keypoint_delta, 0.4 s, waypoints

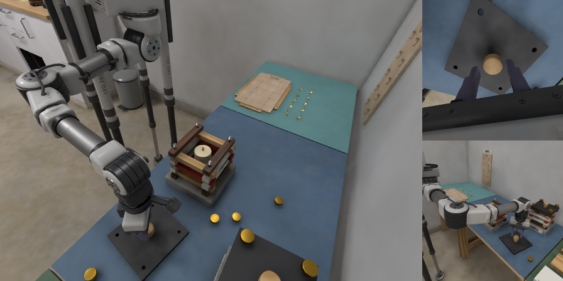R -140 551 244, 0 100 0, 7 0 -100, 47. Base. Camera 613, 4 69 73, 100 -6 0

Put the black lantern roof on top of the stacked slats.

R500526501501501494500501503 B500500500
